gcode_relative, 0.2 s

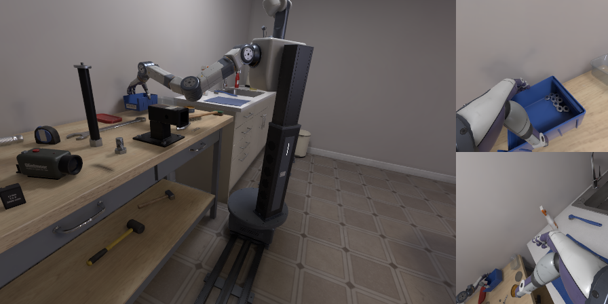R 508 -92 1326, -1 94 -34, 98 -6 -21, 96, tips 15 -12 123, 21 106 124, 4 106 125, -13 107 122, -28 104 102. L 491 673 989, 24 -19 -95, -82 -57 -9, 96, tips 14 13 121, 20 -110 119, 3 -116 121, -13 -115 117, -28 -108 99. Base. Camera -944 962 1229, 76 -52 -39, -54 -84 8

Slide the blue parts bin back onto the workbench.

T2 G91 G1 X-2.3 Y4.0 Z-11.0
T2 M100 (index) -0.1 -1.3 -0.2
T2 M100 (ring) -0.1 1.1 0.7
